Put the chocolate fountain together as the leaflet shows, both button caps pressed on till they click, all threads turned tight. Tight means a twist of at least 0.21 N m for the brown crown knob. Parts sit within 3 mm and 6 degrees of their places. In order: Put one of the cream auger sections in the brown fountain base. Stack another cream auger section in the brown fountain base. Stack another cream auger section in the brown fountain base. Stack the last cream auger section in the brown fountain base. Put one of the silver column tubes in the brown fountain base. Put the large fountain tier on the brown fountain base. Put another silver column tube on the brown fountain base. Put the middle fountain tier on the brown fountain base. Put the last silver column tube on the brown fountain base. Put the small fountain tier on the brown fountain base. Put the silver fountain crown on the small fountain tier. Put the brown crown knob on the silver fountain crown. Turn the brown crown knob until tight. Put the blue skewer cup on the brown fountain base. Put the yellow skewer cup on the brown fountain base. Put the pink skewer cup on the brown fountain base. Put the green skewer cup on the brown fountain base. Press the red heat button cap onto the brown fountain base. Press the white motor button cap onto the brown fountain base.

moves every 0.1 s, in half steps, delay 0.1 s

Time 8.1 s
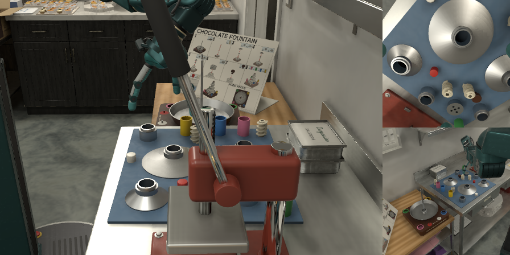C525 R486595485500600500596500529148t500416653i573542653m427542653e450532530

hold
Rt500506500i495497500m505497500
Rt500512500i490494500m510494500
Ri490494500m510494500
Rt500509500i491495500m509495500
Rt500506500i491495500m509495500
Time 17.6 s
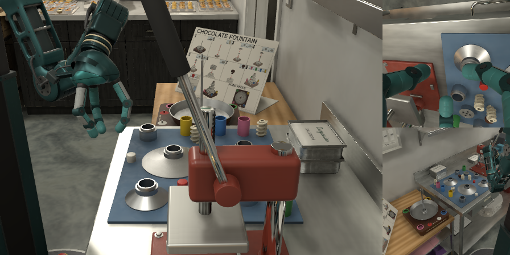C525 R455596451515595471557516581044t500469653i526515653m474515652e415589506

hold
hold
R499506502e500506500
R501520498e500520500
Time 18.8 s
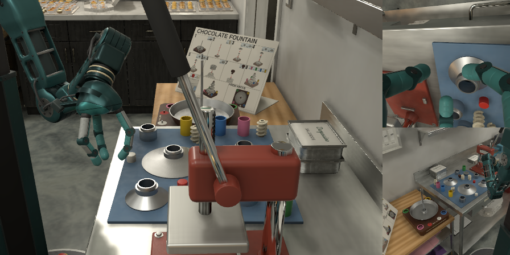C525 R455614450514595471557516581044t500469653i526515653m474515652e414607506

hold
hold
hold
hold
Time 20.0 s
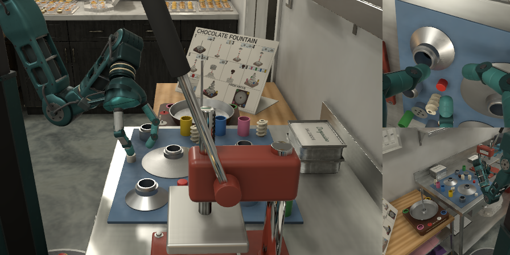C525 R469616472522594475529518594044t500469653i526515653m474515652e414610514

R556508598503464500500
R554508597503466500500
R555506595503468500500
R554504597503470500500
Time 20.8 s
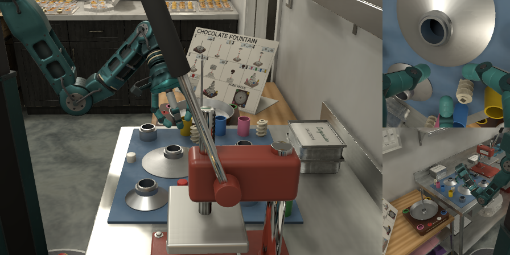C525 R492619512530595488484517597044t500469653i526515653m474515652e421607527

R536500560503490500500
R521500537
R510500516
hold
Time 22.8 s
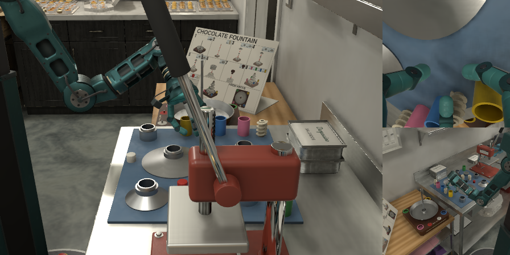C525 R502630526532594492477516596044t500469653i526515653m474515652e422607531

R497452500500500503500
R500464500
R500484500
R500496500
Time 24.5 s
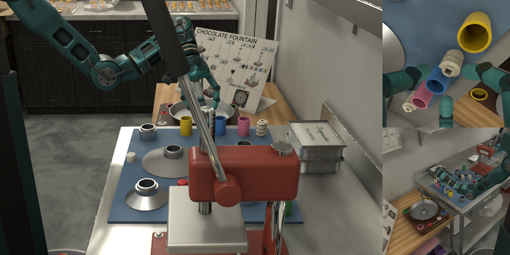C525 R510622540529595484499516599044t500469653i526515653m474515652e437596542

R501514498
R501530498
R500540497
R498540499
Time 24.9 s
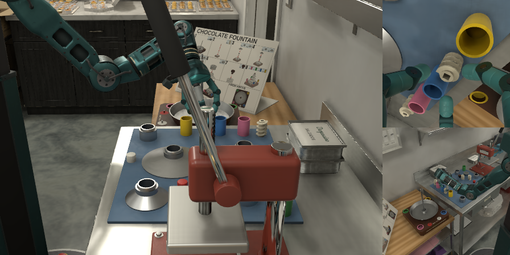C525 R510627539528595485499516599044t500469653i526515653m474515652e436597541

R498532499
R500524500
R500512500
hold
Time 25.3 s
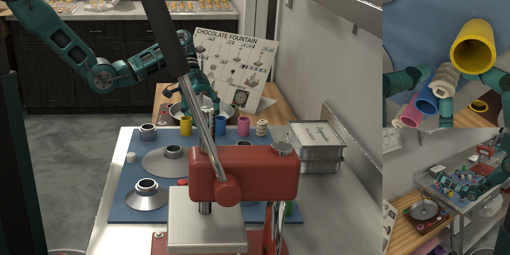C525 R510633539528595485499516599044t500469653i526515653m474515652e434598541

R500500500
hold
Rt500504500i497498500m502499500
Rt500506500i495497500m504498500
hold
Rt500506500i495497500m504498500
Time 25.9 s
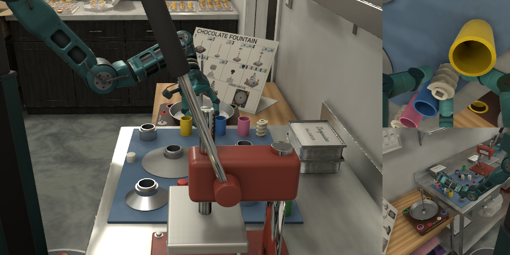C525 R510633539529595485499516599036t500475653i523513653m477513652e434598541

Rt500506500i495497500m504498500
Rt500506500i495497500m504498500
Rt500501500i495497500m502499500
Rt500504498i496497498m504498498
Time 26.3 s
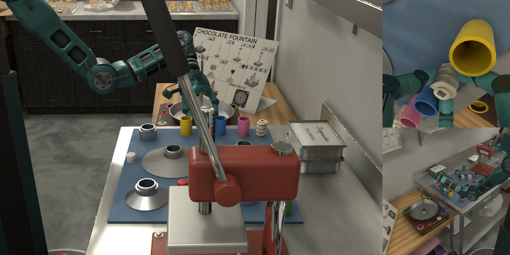C525 R510633539529595485499516599029t500478653i519511653m479512653e434598541

Rt500507496i492495495m508495496
Rt500509496i490494494m510494495
R500498500500498500500t500507497i492496496m508495497
R499486502
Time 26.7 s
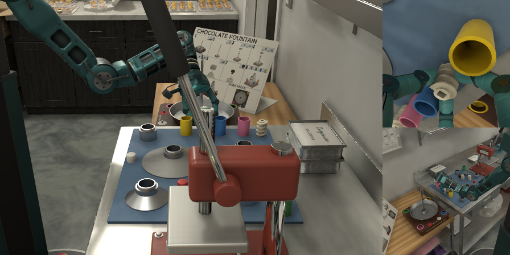C525 R510633539529595485499516599027t500479652i518511652m480512652e434598541

R496472505500496500500
R486464522500486500500
R474464543500476500500i492495496m508495496
R466464561502470501500t500507497
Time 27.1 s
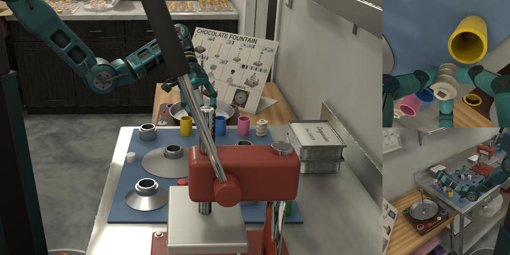C525 R507626544530595488489516598027t500479652i518511652m480512652e432599542

R463462568502466501500m509495496
R464464569499464502500t500508497i491495496
R467464566499462502500
R471462565502464501500m509494496
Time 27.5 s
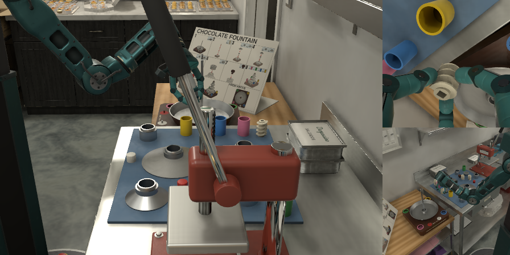C525 R501619557531595494468516593027t500479652i518511652m480512652e428600546

R472462563502464501500i490494496m510494496
R477462564502464501500t500509496i490494495
R481460562500462500500
R482458561501462498500m510493495
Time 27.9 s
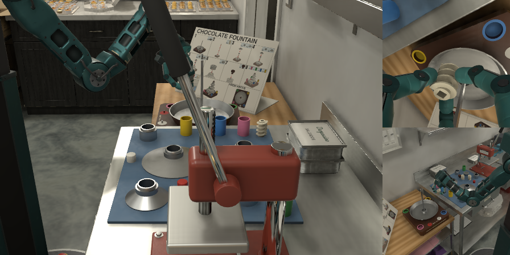C525 R495610572531595504442516580027t500479652i518510652m480512652e426599551

R486458559503464500500
R493454557502464501500
R499450557500464500500
R505448552500464500500
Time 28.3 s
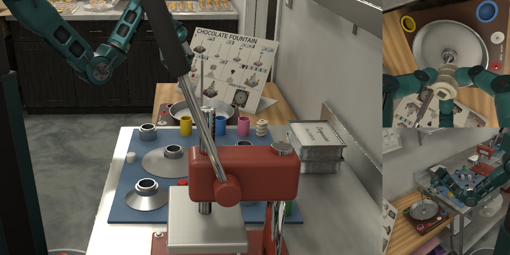C525 R493602583529595511425515564026t500479652i518510652m480511652e427597555

R514446549501464498500
R529444540501464498500
R539444534501462498500
R552448526500464500500
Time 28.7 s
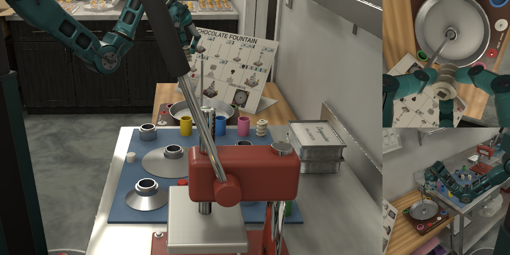C525 R497591593526595519411516543026t500479652i518510652m480511652e432590561

R558454518501466498500
R547470516501474498500
R528486516503482500500
R514496512503490500500
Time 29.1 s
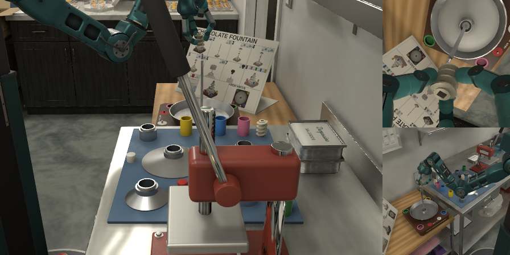C525 R507583598521595524403516521026t500479652i518510652m480511652e443580562

R503498505501496498500
Ri490494495m510493496
Rm510493496
R501502498500500500500m510493496
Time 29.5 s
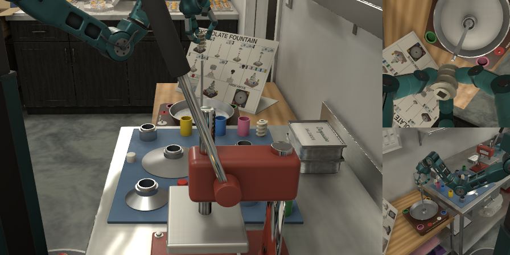C525 R508583599521595525403516519026t500479652i518510652m480511652e443580562

R503508500499492502500m510493495
R504514501497486503500m510493495
R504518501496482505500m510493495
R504520501496482505500m510493495
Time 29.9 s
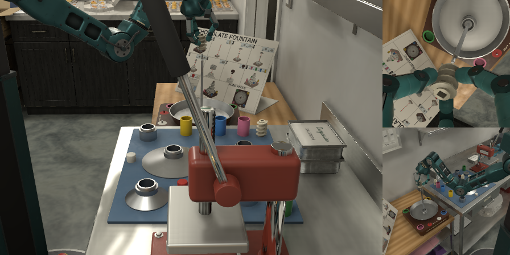C525 R508585599517595525402514511026t500479652i518510652m480511652e444580560

R503518500m510493495
R500518500500496500500m510493495
R500518500m510493495
R500516500i490493495m509493495
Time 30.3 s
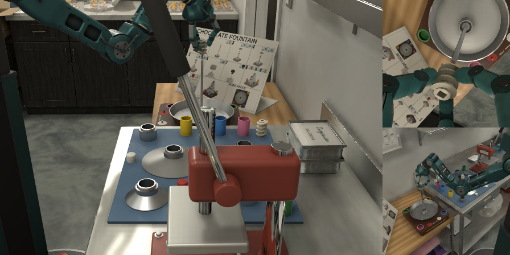C525 R508589599514596525401513505026t500479652i518510652m480511652e444581559

R500516500m509493495
R500518500m509492495
R500518500m509492496
R500516500m509492496
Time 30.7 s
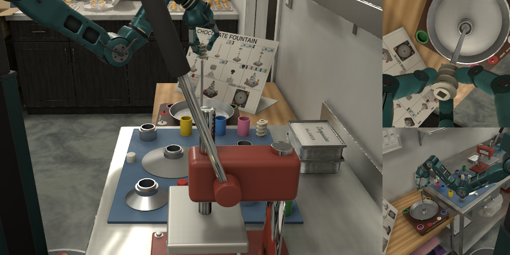C525 R509593599514596525401514506026t500479652i518510652m480511652e442584558

R498516499501500498500m509492496
R498514499503500497500i490493495m510492495
R498510499i490493495m510492495
Ri490493495m510492495
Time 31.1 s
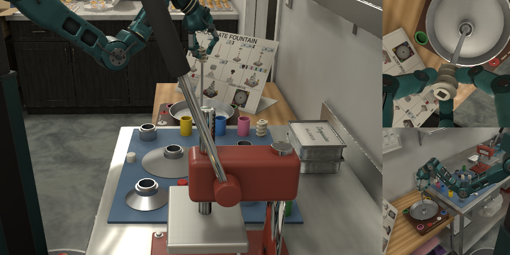C525 R508596599516595526401515506026t500479652i518510652m480511652e440586557

R500500500i490493495m510492495
Ri490493495m509492495
R500502500i490493495m509492495
R498518499505500497500i490493495m509492495
R500540497514500493500t500508497i490493495m509492496
R498560496519500490500i490493495m509492496
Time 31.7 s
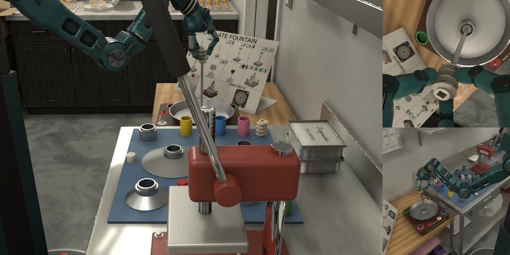C525 R508598599517594528402516506026t500479652i518510652m480511652e438590554

R500572497522500487500i490493495m509492496
R498582499524500484500t500509496m510492495
R500586497525500487500i491494496m510491495
R500582500514500493500i490493496m510491495
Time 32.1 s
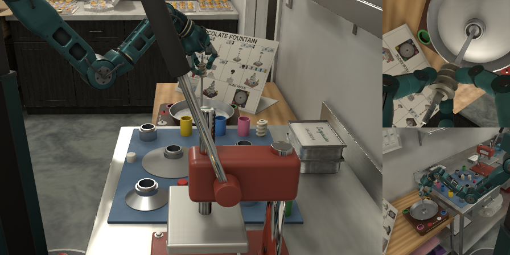C525 R508613599526587542403524509027t500478653i518510652m480512652e427601545

R503576503500500500500i490493496m510491495
R502566504493500502500i490493496m510491494
R502562504492500503500t500509497i492494497m508492496
R502558501t500509496i491494496m509492495
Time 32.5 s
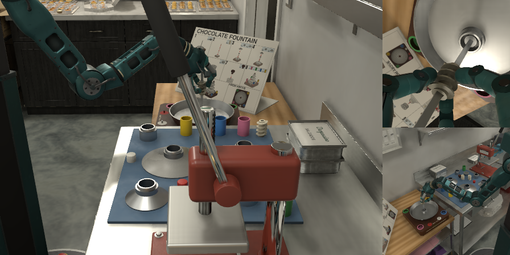C525 R508626599525587543403524509027t500478653i518511652m480512652e424603543

R502552501499500502500t500510496i491493496m509491495
R500546500i491493496m509491495
R502538501i491493496m509491495
R502534501i491493496m509491494
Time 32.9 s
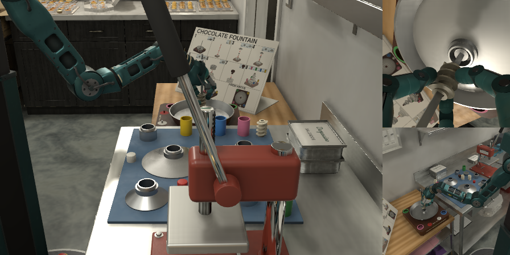C525 R508638599524588540403523508027t500478653i518510652m480512652e422604543

R500528500i491493496m509491494
R502524501i492494496m509491494
R502518501i492494497m509491495
R502510501i492494497m509491495
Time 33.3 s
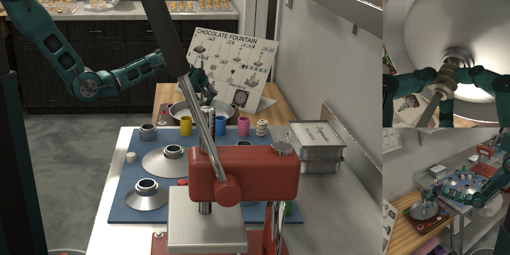C525 R508643599524588540403523508027t500478653i518510651m480512652e422604542

Ri492494497m509491495
Ri492494497m509491495
Ri492494497m509491495
Rt500507497i494495498m507493496
R500502500500502500500t500503499i498498499m502498499
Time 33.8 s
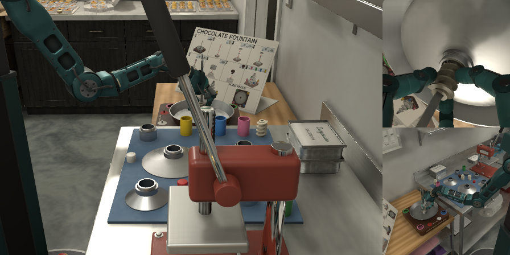C525 R508644599524588540403523508027t500478653i518511651m480512652e422605542

Rt500499500i501500500m499500500
Rt500499500i501501500m499501500
Rt500498500i502501500m499501500
Rt500498500i502501500m498501500
